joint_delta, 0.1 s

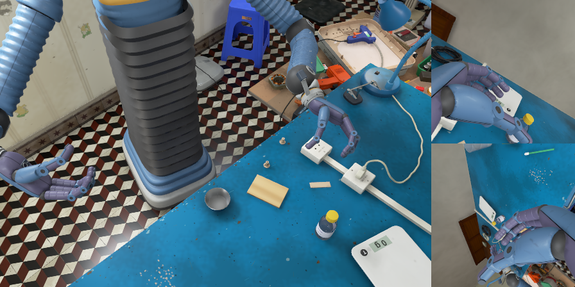R joints 35 44 -1 97 -80 72 -58, 770 -389 366, 32 88 34, 42 18 -89, 55, tips 15 6 144, 23 77 142, 6 77 142, -10 77 137. L joints 37 38 -37 108 -2 -48 130, 864 184 177, 71 -66 -23, -69 -72 -6, 76, tips 15 4 142, 23 -87 142, 6 -87 142, -10 -88 137. Torso joints 439. Camera 1230 -343 916, -54 29 -79, 47 88 0

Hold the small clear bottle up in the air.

R514502489480541533556499t500499500i500500500m500500500r500500500 L517486479451515528478501t500500500i500500500m500500500r500500500
